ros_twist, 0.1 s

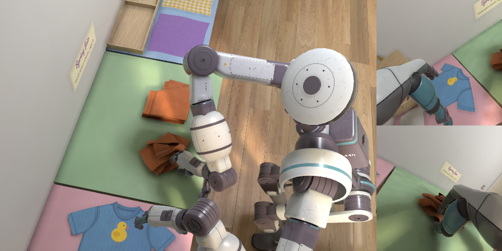R 581 106 791, 39 -22 -89, 77 -45 45, 14, tips 22 34 153, 23 83 155, 9 54 93. L 569 441 1023, 0 0 -100, -100 0 0, 119, tips 21 14 152, 30 -130 154, 6 -130 154. Base. Camera 481 874 2389, 5 -52 -85, -98 -19 6

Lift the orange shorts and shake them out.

right_twist: {linear: {x: 0.028, y: -0.017, z: -0.004}, angular: {x: 0.00, y: 0.00, z: 0.00}}
right_gripper: {position: 0.016}
right_thumb: {thumb_x: 0.000, thumb_y: 0.000, thumb_z: 0.000}
right_index: {index_x: 0.000, index_y: 0.000, index_z: 0.000}
right_middle: {middle_x: 0.000, middle_y: 0.000, middle_z: 0.000}
left_twist: {linear: {x: 0.000, y: 0.000, z: 0.000}, angular: {x: 0.00, y: 0.00, z: 0.00}}
left_gripper: {position: 0.119}
left_thumb: {thumb_x: 0.000, thumb_y: 0.000, thumb_z: 0.000}
left_index: {index_x: 0.000, index_y: 0.000, index_z: 0.000}
left_middle: {middle_x: 0.000, middle_y: 0.000, middle_z: 0.000}
cmd_vel: {linear: {x: 0.000, y: 0.000}, angular: {z: 0.00}}
